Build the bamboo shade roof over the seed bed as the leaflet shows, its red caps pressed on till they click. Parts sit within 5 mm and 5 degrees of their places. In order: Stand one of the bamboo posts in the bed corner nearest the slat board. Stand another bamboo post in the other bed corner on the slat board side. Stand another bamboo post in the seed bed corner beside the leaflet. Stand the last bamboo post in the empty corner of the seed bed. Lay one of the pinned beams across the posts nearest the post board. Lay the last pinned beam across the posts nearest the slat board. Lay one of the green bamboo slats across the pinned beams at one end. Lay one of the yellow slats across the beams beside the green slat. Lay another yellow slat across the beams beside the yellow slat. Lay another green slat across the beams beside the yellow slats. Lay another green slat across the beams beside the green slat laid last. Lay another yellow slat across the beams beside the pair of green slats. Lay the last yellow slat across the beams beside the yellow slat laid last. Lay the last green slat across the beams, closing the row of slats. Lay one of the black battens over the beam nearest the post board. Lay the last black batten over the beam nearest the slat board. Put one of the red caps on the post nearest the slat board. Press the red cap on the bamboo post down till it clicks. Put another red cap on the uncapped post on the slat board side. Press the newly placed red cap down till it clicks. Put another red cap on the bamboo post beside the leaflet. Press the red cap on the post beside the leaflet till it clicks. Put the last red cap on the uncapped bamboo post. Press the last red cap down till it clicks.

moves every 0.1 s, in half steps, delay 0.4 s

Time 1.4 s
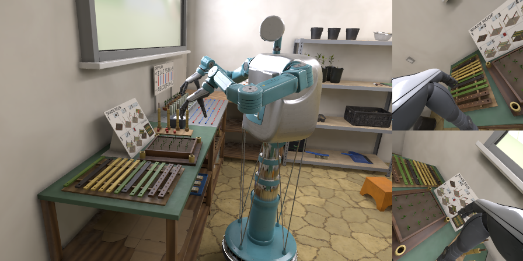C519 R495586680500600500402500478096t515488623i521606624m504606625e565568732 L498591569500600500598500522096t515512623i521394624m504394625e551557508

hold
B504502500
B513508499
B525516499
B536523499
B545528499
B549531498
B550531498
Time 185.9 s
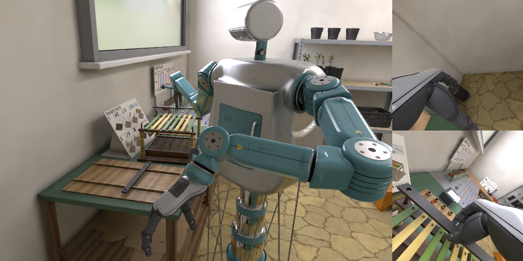C519 R474606673500600501514499599019t515530626i523564626m504564626e510585594 L486605373500600500581500559096t515512623i521394624m504394625e576558364

R500516500
R500514500
R500508500
R500504500
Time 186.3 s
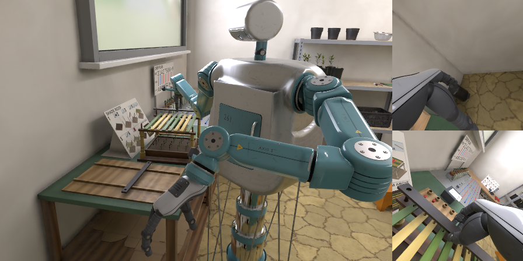C519 R474609673498600500514500599019t515530626i523564626m504564626e511587592 L486605373500600500581500559096t515512623i521394624m504394625e576558364

hold
hold
R500500500
hold
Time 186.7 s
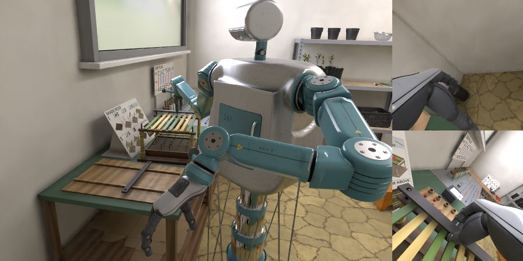C519 R474613673498600499514501599019t515530626i523564626m504564626e511587592 L486605373500600500581500559096t515512623i521394624m504394625e576558364

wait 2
R500508500
R500516500
R503514499
R500508500
R500504500
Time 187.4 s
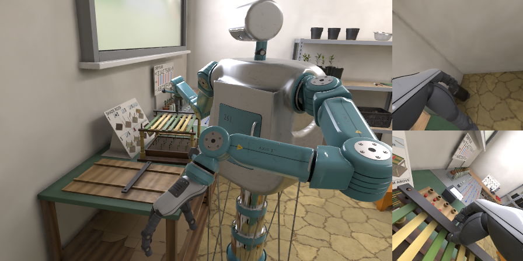C519 R474613673498600499514501599019t515530626i523564626m504564626e511588592 L486605373500600500581500559096t515512623i521394624m504394625e576558364

hold
hold
Rt500508498i500496499m500496499
Rt500501500i500501500m500500501
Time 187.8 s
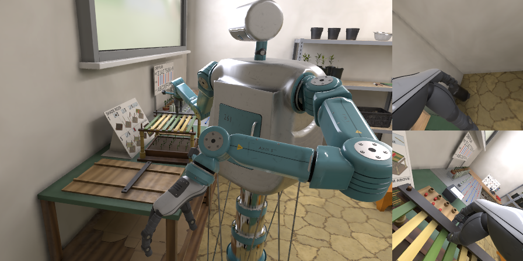C519 R474615673498600500514501599019t515530626i523564626m504564626e511588591 L486605373500600500581500559096t515512623i521394624m504394625e576558364

Rt500499500m500501500
Rt500499500i500502500m500502500
Rt500498500i500502500m500503500
Rt500498500i500503500m500504500
Rt500495499i499505499m500508500
Rt500497498i498502499m500508500
Rt500499498m500508500
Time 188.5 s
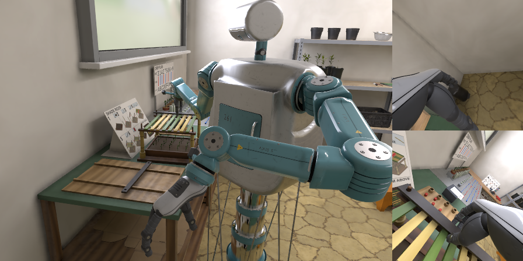C519 R474615673498600500514501599022t515527626i523565626m504564626e511588591 L486605373500600500581500559096t515512623i521394624m504394625e576558364

Rt500501499i499499500
R500486500t500502500m500499500
R500460500m500495500
R517434510m500494500
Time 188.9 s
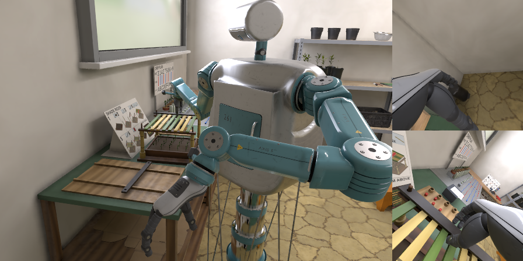C519 R474616673498600499514501599031t515524625i522569626m504570625e511588591 L486605373500600500581500559096t515512623i521394624m504394625e576558364

R547420523
R543416530
R506414529501500498500
R472438509
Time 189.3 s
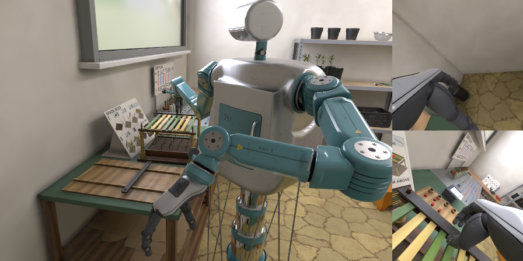C519 R474612673498600499514501599030t515525625i522568626m504572625e511587592 L486605373500600500581500559096t515512623i521394624m504394625e576558364

R458482480
R468512467
R486518476
R498510487
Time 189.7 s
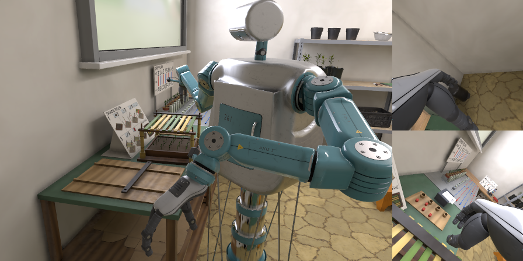C519 R480595678498600499514501599027t515526625i521568626m504568625e511579598 L486605373500600500581500559096t515512623i521394624m504394625e576558364

R501506494
hold
hold
hold
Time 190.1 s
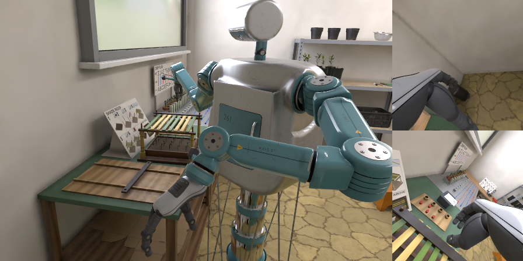C519 R474594674499600500514500599027t515526625i521568626m504568625e509580597 L486605373500600500581500559096t515512623i521394624m504394625e576558364

R500502500
hold
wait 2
B498498497
B492490490
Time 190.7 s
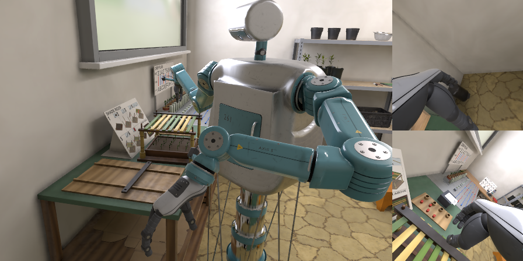C519 R474595673499600500514500599027t515526625i521568626m504568625e509581597 L486605373500600500581500559096t515512623i521394624m504394625e576558364

B483480480
B474470470
B467462461
B462457455
B460454452
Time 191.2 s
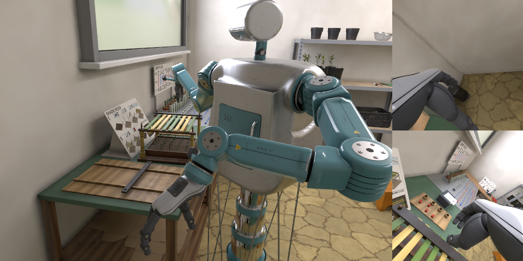C519 R476594675499600500515500599027t515526625i521568626m504568625e511581599 L485605375500600500582500558096t515512623i521394624m504394625e574558366

B460454452
B461456454
B465460458
B471467465
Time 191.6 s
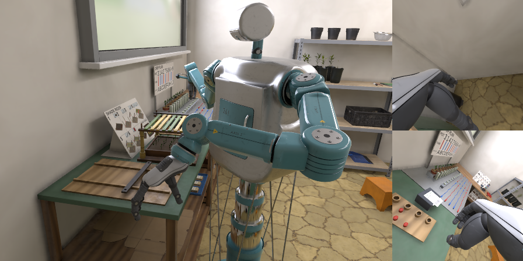C519 R495595700499600500524500597027t515526625i521568626m504568625e525581624 L476605400500600500587500550096t515512623i521394624m504394625e563558385

B479476474
B487485484
B495493493
B497492493
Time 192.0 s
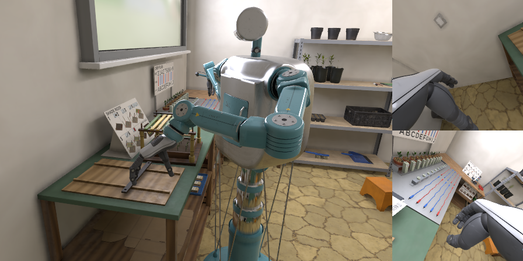C519 R533595736498600500539501592027t515526625i521568626m504568625e547581653 L466604443500600500593500536096t515512623i521394624m504394625e551558411

B494481484
B488467472
B482456462
B478448456
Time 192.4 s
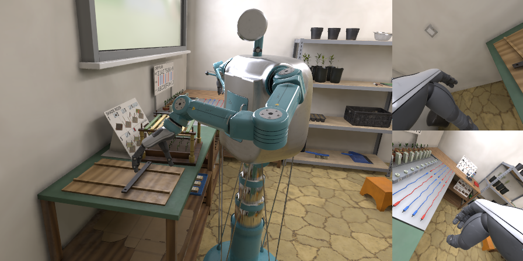C519 R548595747498600500544501590027t515526625i521568626m504568625e557581664 L465604459500600500595500530096t515512623i521394624m504394625e547558422

B476444452
B476443451
B477445452
B479450457
